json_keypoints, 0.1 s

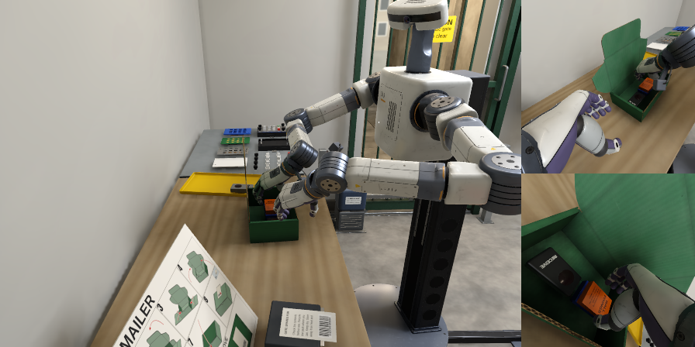R 531 9 916, -1 -34 -94, 100 -2 0, 61, tips 15 6 125, 21 83 126, 4 83 125, -12 79 122, -27 81 110. L 486 291 1032, -20 -37 -91, -87 49 -1, 54, tips 15 -12 124, 21 -82 126, 4 -82 126, -13 -82 121, -28 -84 109. Base. Camera 660 1113 1528, -8 -91 -42, -99 10 -3
{"right": {"points": [532.0, 49.8, 1028.8, 490.2, 9.9, 916.0, 571.6, 7.9, 916.0], "thumb": [14.9, 6.5, 124.7], "index": [21.3, 82.8, 125.8], "middle": [3.8, 83.1, 125.4], "ring": [-12.4, 78.9, 121.7], "little": [-26.8, 81.2, 109.5]}, "left": {"points": [510.4, 335.0, 1141.3, 453.8, 309.2, 1032.2, 518.5, 272.5, 1032.6], "thumb": [14.9, -12.2, 124.4], "index": [21.1, -81.6, 125.8], "middle": [4.0, -81.5, 125.6], "ring": [-12.7, -81.8, 121.4], "little": [-27.6, -84.0, 109.5]}, "base": [0.0, 0.0, 0.000]}

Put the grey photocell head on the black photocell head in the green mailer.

{"right": {"points": [530.9, 27.5, 1072.3, 488.3, -10.3, 958.8, 571.4, -9.9, 957.9], "thumb": [14.8, 7.5, 124.7], "index": [21.4, 85.7, 125.7], "middle": [3.9, 85.8, 125.3], "ring": [-12.4, 85.5, 121.7], "little": [-27.2, 85.2, 109.4]}, "left": {"points": [510.2, 334.7, 1141.6, 453.5, 309.3, 1032.4, 518.2, 272.4, 1032.8], "thumb": [15.0, -11.8, 124.7], "index": [21.0, -81.9, 125.7], "middle": [4.0, -81.7, 125.7], "ring": [-12.7, -82.0, 121.4], "little": [-27.7, -83.2, 109.2]}, "base": [-0.1, 0.0, 0.000]}
